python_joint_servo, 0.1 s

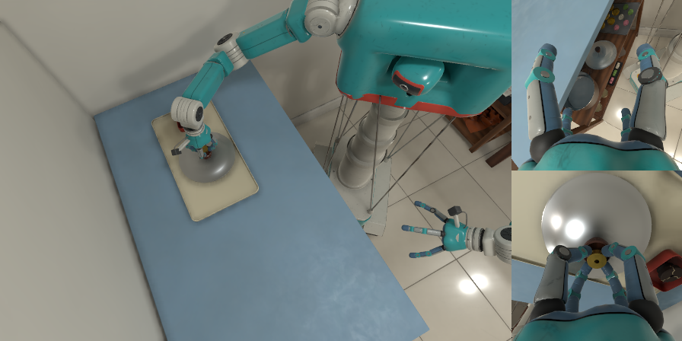R joints -1 56 15 97 57 -104 157, 326 -585 66, 0 0 -100, -94 -34 0, 23, tips 0 -19 123, 19 0 123, 0 18 123, -18 0 123. L joints 37 36 -41 87 -82 69 -136, 438 95 67, -14 -78 -61, -95 -7 31, 126, tips 0 73 123, 73 0 123, 0 -73 123, -73 0 123. Torso joints 475. Base. Camera 749 -242 965, -39 -16 -91, -25 97 -6
right.servo_j([-0.021, 0.984, 0.257, 1.691, 0.992, -1.816, 2.748])
right.gripper.move(0.023)
right.move_thumb(0.000, -0.019, 0.123)
right.move_index(0.019, 0.000, 0.123)
right.move_middle(0.000, 0.018, 0.123)
right.move_ring(-0.018, 0.000, 0.123)
left.servo_j([0.650, 0.636, -0.710, 1.515, -1.423, 1.196, -2.368])
left.gripper.move(0.126)
left.move_thumb(0.000, 0.073, 0.123)
left.move_index(0.073, 0.000, 0.123)
left.move_middle(0.000, -0.073, 0.123)
left.move_ring(-0.073, 0.000, 0.123)
torso.move(0.475)
base.move(0.000, 0.000, 0.000)

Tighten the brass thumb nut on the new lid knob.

right.servo_j([-0.032, 1.013, 0.234, 1.694, 1.023, -1.788, 2.567])
right.gripper.move(0.030)
right.move_thumb(0.000, -0.023, 0.123)
right.move_index(0.021, 0.000, 0.122)
right.move_middle(0.000, 0.022, 0.123)
right.move_ring(-0.022, 0.000, 0.123)
